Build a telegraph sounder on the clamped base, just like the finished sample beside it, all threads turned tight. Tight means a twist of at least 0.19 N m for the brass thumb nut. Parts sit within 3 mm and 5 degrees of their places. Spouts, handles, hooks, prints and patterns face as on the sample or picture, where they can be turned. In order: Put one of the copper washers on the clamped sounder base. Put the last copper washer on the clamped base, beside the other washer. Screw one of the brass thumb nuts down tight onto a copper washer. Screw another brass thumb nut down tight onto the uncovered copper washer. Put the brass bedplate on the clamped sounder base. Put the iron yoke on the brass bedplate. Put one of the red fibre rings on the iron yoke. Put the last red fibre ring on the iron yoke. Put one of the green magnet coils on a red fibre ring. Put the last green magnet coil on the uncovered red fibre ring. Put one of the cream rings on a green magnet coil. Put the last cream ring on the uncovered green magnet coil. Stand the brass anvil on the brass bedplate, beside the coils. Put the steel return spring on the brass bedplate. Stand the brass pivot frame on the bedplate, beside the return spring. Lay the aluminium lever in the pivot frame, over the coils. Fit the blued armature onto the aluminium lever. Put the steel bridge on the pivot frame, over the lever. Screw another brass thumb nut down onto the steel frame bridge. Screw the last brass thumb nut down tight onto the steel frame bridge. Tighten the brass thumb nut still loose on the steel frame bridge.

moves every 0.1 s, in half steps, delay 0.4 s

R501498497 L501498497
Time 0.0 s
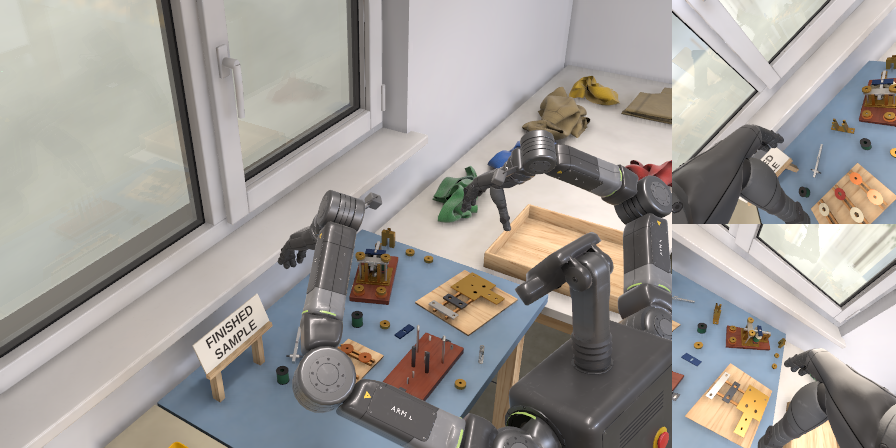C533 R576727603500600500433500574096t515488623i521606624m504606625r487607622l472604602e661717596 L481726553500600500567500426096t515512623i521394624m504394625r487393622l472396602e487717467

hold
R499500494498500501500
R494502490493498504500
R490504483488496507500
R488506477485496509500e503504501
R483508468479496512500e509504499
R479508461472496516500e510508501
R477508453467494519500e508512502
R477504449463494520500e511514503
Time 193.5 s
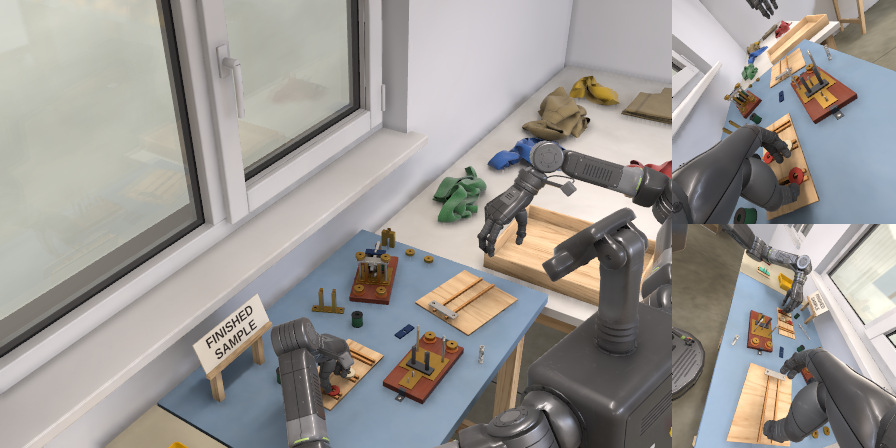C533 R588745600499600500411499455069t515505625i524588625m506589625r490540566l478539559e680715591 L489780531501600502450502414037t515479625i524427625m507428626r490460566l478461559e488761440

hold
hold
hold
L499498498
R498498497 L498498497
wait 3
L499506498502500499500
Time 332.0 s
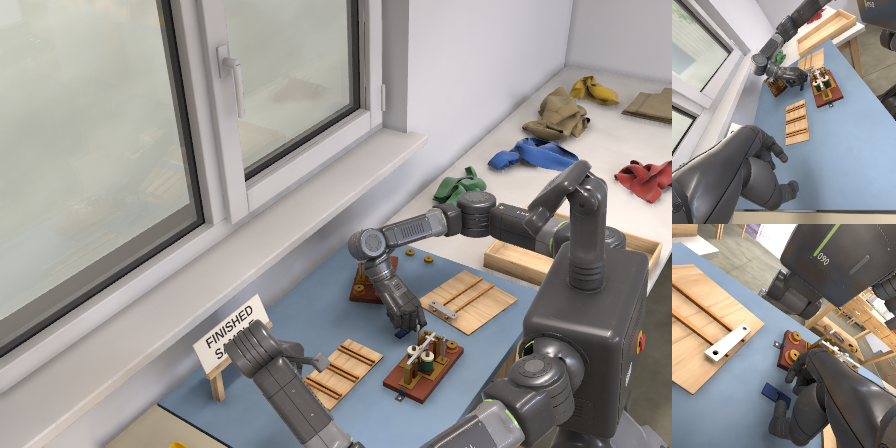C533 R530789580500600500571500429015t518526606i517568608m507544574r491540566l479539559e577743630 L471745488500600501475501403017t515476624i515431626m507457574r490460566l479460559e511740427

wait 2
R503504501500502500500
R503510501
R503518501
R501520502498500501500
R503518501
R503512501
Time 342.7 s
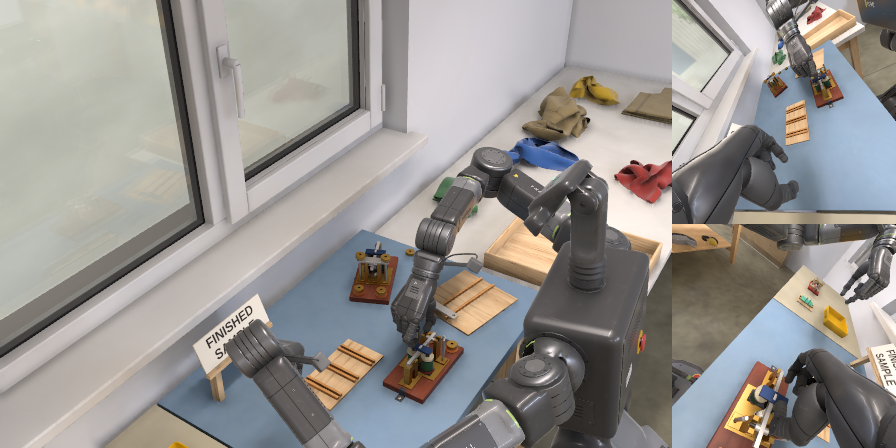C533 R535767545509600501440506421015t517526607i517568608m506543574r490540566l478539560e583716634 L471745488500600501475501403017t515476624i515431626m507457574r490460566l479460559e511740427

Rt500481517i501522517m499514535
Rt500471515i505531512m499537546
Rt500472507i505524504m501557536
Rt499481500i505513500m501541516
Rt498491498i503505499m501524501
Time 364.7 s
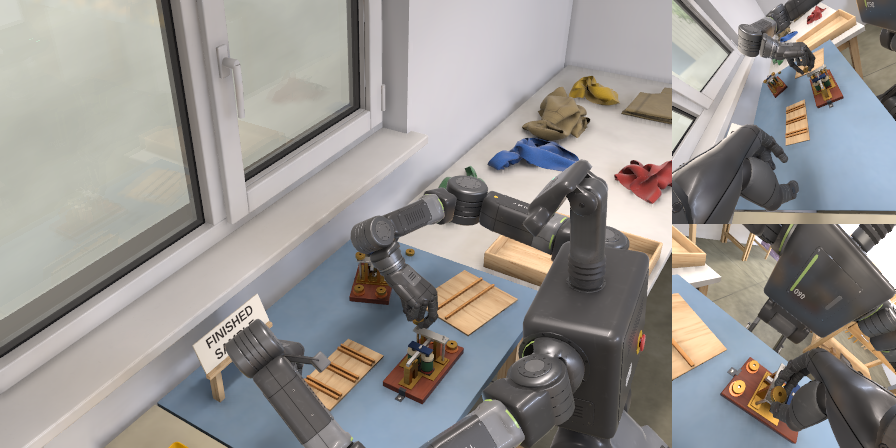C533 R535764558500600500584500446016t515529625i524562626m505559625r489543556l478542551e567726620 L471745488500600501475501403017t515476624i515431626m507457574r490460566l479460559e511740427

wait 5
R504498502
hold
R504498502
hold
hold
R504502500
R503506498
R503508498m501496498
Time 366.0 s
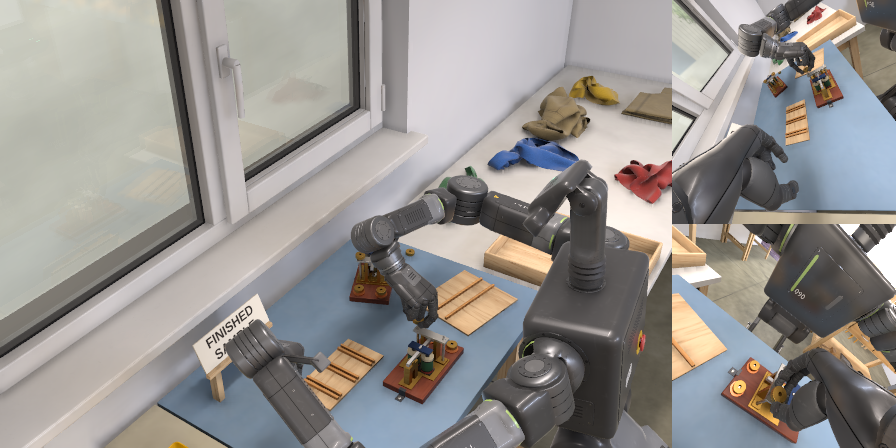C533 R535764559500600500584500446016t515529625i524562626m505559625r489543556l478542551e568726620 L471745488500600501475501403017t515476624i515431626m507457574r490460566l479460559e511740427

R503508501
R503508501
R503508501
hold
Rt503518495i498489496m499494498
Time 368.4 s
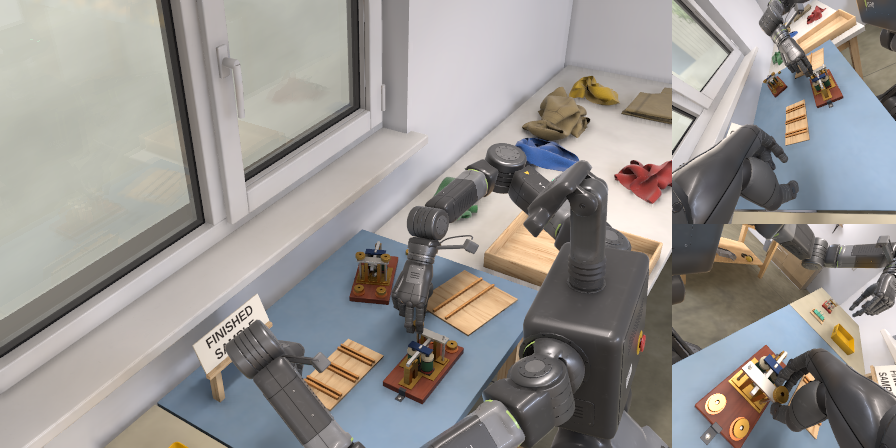C533 R535767559501600500448501415020t515527625i524563625m506562626r489543556l478542551e595713641 L471745488500600501475501403017t515476624i515431626m507457574r490460566l479460559e511740427

R504498500501584502500
R504496500501594502500m499493497e449456442
R504496500501602502500
R504496500500610500500m499493497e429454405
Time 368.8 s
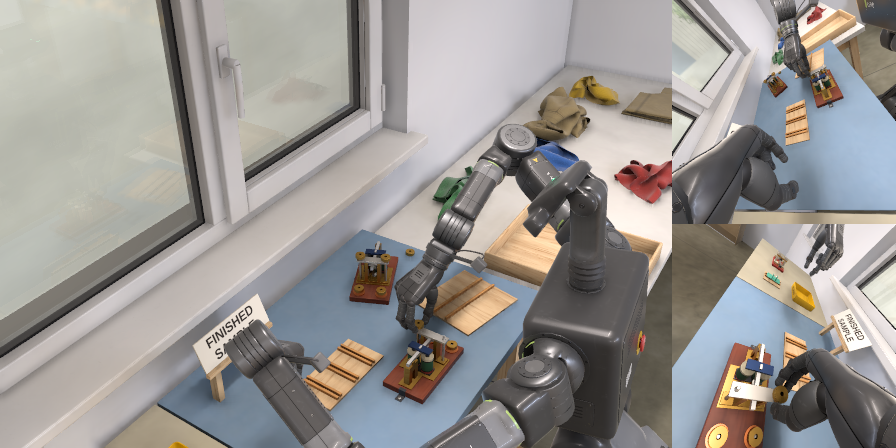C533 R535767559501600500411501455020t515527625i524563625m507562625r489543556l478542551e595700636 L471745488500600501475501403017t515476624i515431626m507457574r490460566l479460559e511740427

R504496500500616500500i499498500
R504496500503618501500e433470395
R504496500503616501500
R504496500503616501500e450494411
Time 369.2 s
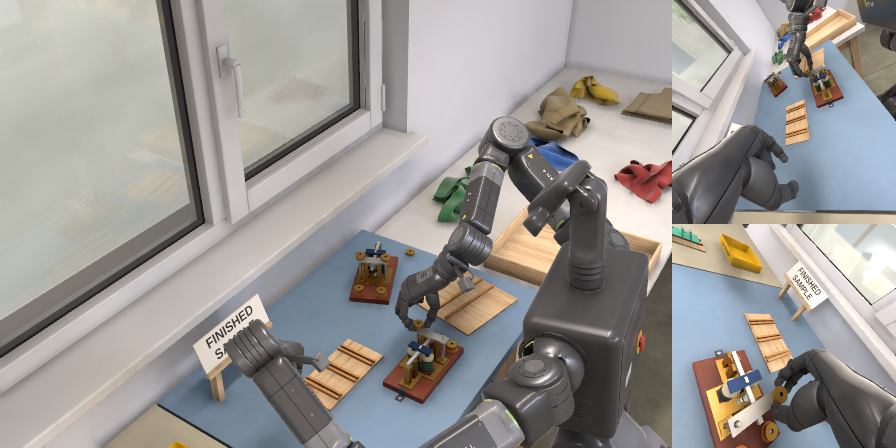C533 R535767559501600499402501521020t515527625i525562625m506561625r489543556l478542551e584692622 L471745489500600501475501403017t515476624i515431626m507457574r490460566l479460559e511740427

R504496500500610500500t500497499i500504500m500498498
R503496498500588500500t500495499i500509499m500505498r500498503l500500502e464528463
R503498498500556500500t500495499m500507499r500498506l501498505e467546492
R502502499502512499500t500499500i500504500m500507500r501498506l501497504
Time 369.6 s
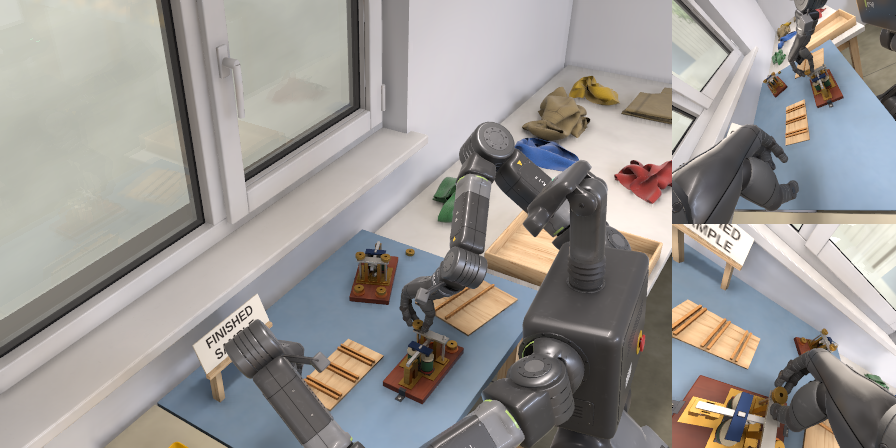C533 R535767559500600499450501587020t515526625i524562626m506560625r489543556l478542551e572688603 L471745488500600501475501403017t515476624i515431626m507457574r490460566l479460559e511740427

R503502501500480500500m500505501r500500502l501498504e504492500
R504502500500466500500t500502500m500503501r500500502l500500503e515474498
R504498500501454502500m500502501r500500502
R503498501500426500500l500500502
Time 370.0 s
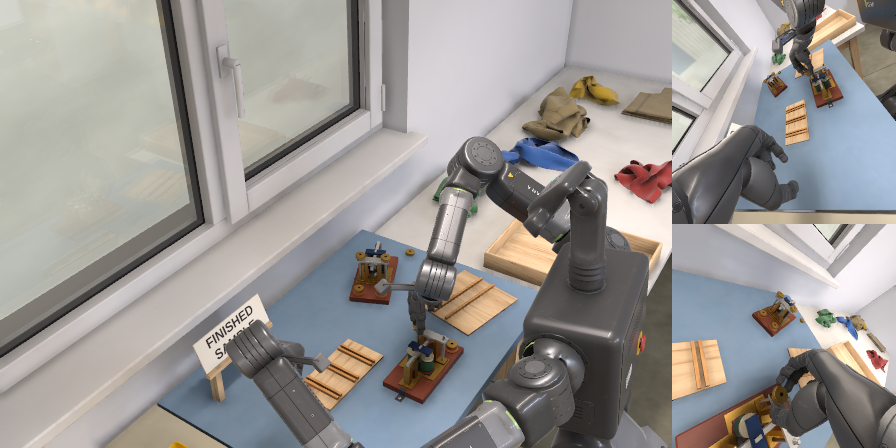C533 R535767559500600500501500600031t515522624i524570625m506566623r490540561l478541555e567694600 L471745488500600501475501403017t515476624i515431626m507457574r490460566l479460559e511739427

R502498503500400500500r500500502
R502498503500390500500r500500502
R503498501498388501500l501500501
R504500500498388501500r500500501
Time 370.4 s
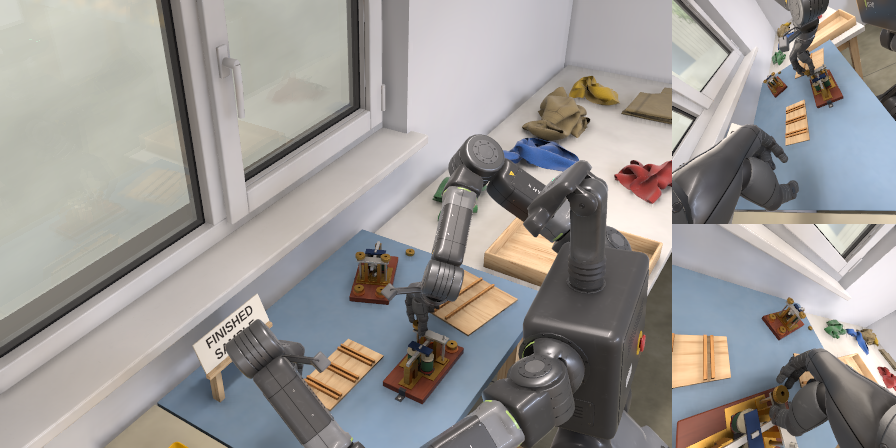C533 R535768559500600500471500596032t515523624i524570625m506570625r490540564l478540558e570690603 L471745488500600501475501403017t515476624i515431626m507457574r490460566l479460559e511740427

R504500500500390500500
R503500501500392500500e569544585
R503500501500398500500
R501498502498408501500
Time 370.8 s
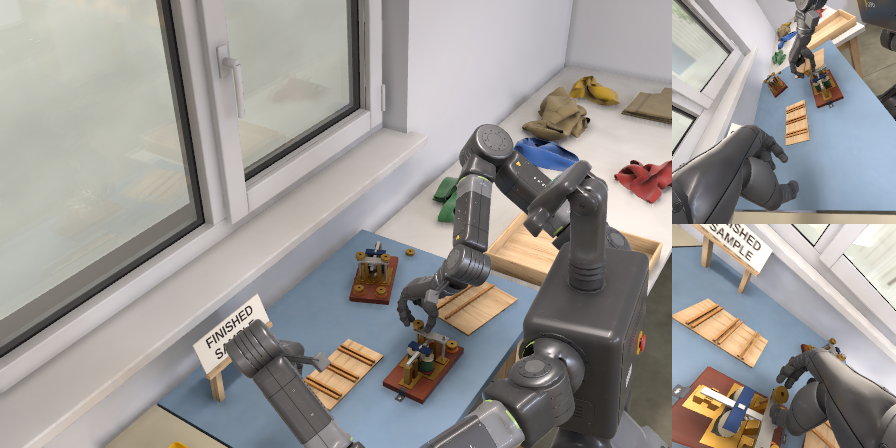C533 R535768559500600500412500547031t515524624i524570625m506570625r490540566l479539559e581695622 L471745489500600501475501403017t515476624i515431626m507457574r490460566l479460559e511740427

R501498502497416499500
R501498502497422499500
R501498502500424500500
R500498500500424500500e489570516
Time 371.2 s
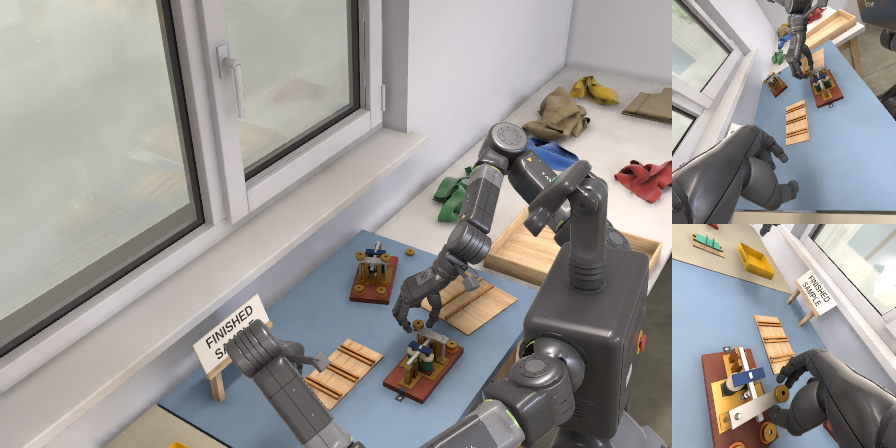C533 R535768559500600501404501473031t515524624i524570625m506570625r490540566l479539560e594703637 L471745489500600501475501403017t515476624i515431626m507457574r490460566l479460559e511740427

R502498499500418500500e471606510
R504500502500406500500e457608495
R504498502498396501500
R503498501498390501500
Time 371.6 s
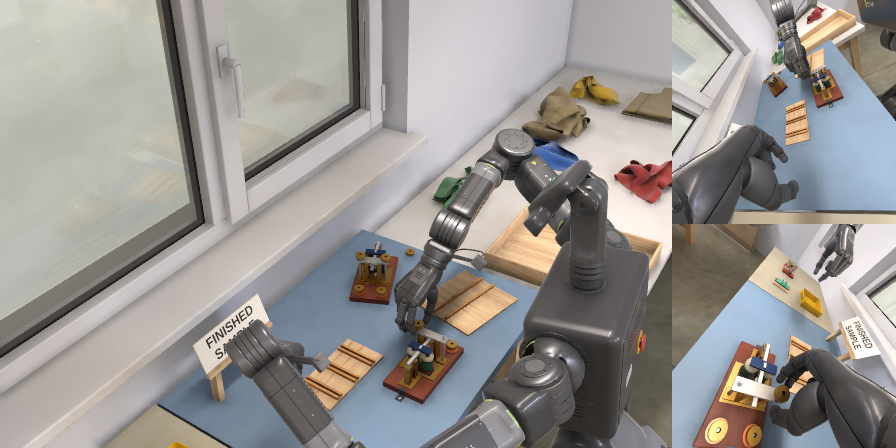C533 R535768559500600501433501426031t515524624i524570625m506570625r490540566l479539560e595713641 L471745488500600501475501403017t515476624i515431626m507457574r490460566l479460559e511740427

R502498499500398500500t500503500i500496500m500497500
R502498499500424500500t500504500i500499500m500496500e448508459
R507498503500460500500i500498499m500496500
R510500508503498501500t500500501m500496500
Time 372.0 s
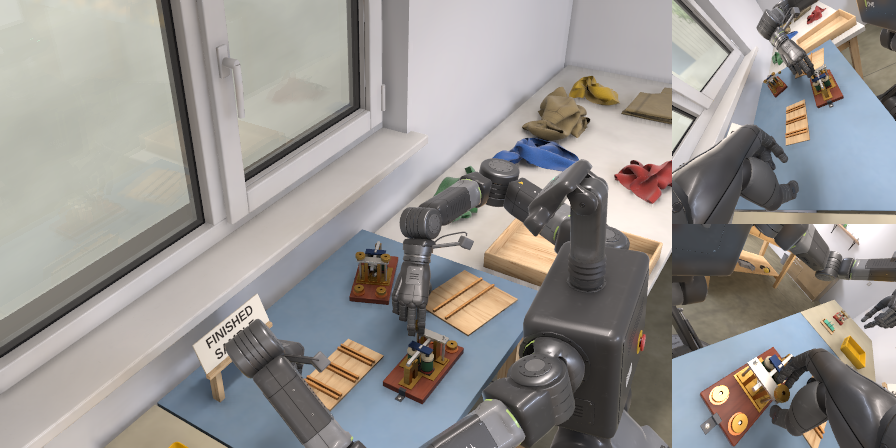C533 R535768559501600500495500400031t515524624i524570625m506570625r490540566l479539560e585730637 L471745489500600501475501403017t515476624i515431626m507457574r490460566l479460559e511740427

R510500508503536501500t500501500i501497499m500501500
R509500507503574501500t501509498i501492499m500498499r500500499l500500499
R505500504503600501500t502520494i500487498m500493497r500500497l500500497e564470546
R503498501501606502500t503528489i499483496m500488495e562452538
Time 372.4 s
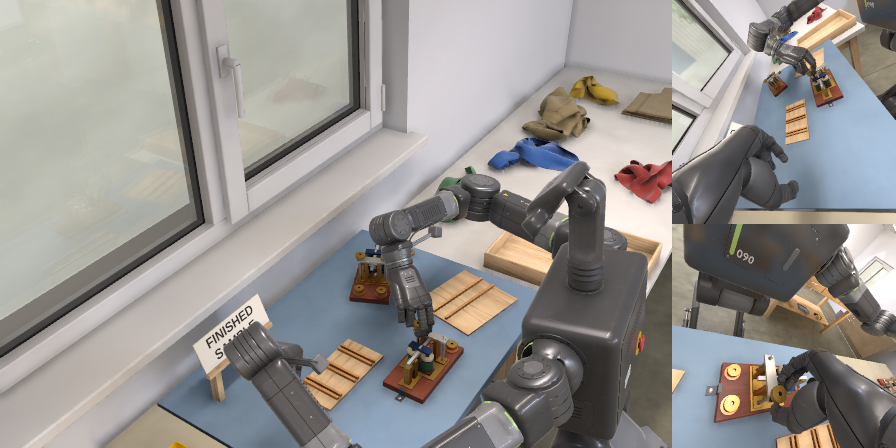C533 R534768558500600499539499408028t515526624i522573626m506566625r490540566l479539560e578732632 L471745488500600501476501403017t515476624i515431626m507457574r490460566l479460559e511740427

R502496499501602502500i499487496m500488495r500500497l501500497e557432529
R503496498499594503500t504526490i499489497m499486495r500500497
R503496498499588503500t504525490l501501498
R502496499498584501500t504524490r500500497l500500498e510446494
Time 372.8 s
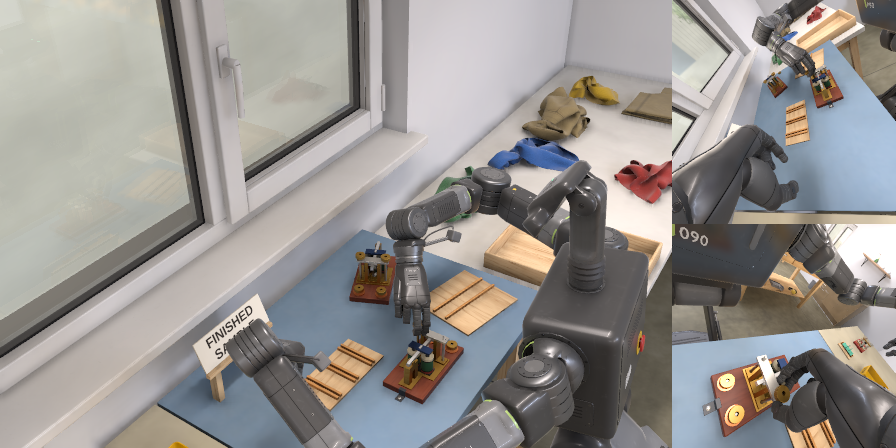C533 R535768559501600501485501401018t515532623i523566625m506564624r490540564l479539558e590726640 L471744489500600501475501403017t515476624i515431626m507457574r490460566l479460559e511739427

R502496499498584501500t503521492i499492498m500489496l500500498e494442482
R502496499499582503500t503518493i499494498m501491496r500501497l500500498
R502496499501586502500t502515495i499495499m501493497l500501498
R500496500501596502500t502513496i499496499m500494497e441460444
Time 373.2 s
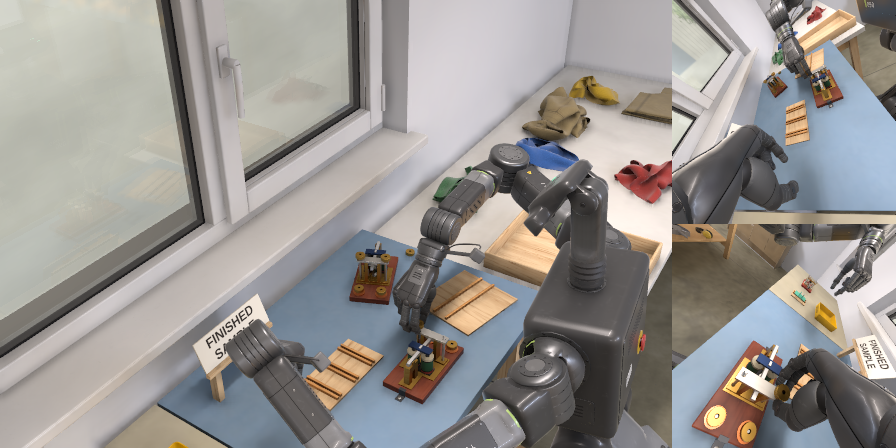C533 R535768559501600501427501431016t514532623i523564625m505563624r490540561l479540555e595714641 L471745488500600501475501403017t515476624i515431626m507457574r490460566l479460559e511740427

R500496500501606502500t502512496i499497499r500501499l500501499
R500496500501612502500m500494498l500501499e423454409
R500496500501616502500t505514496i500496499m500493498r499501499
R500496500503618501500t510516496i499495499m500492498r499501499
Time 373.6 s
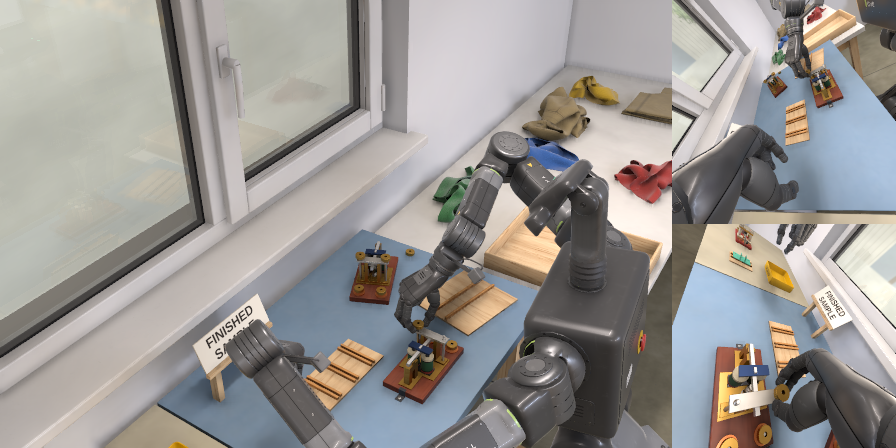C533 R535768559501600499400501495017t515531624i523564625m506563624r490541557l479541552e588706634 L471745489500600501475501403017t515476624i515431626m507457574r490460566l479460559e511740427

R501496497503618501500t514516496r500501499e444466398
R500496496501616502500t517514497i499494499r500501499e467446397
R496496498501610502500t510509498i500496499m500498499e479454410
R496496500501584502500t500503499i500498499m500500499e479494449
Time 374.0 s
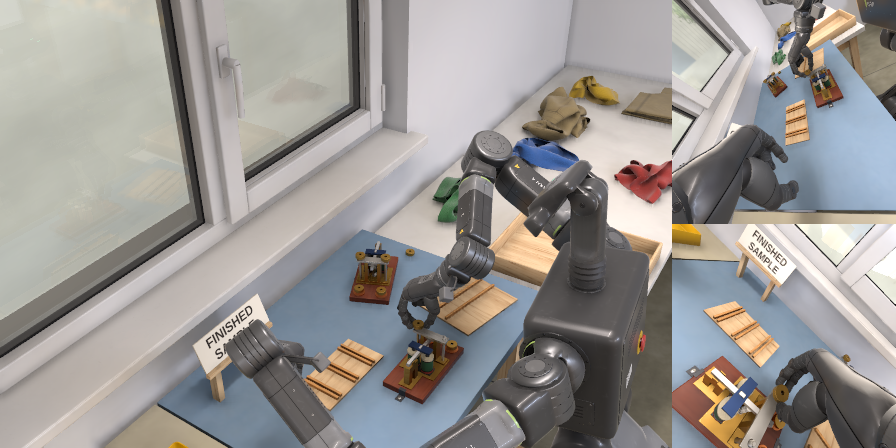C533 R535768559501600499421501561014t506533622i524564625m506561624r490542557l478542551e573699616 L471745489500600501475501403017t515476624i515431626m507457574r490460566l479460559e511740427

R494496501501554502500t496500499i500499499m500501500r500499500e478526487
R495498503500526500500t498499500i500500499m500501500
R498498504500510500500t500498500i500501500m500501500
Rt502498500i500503500m500502499
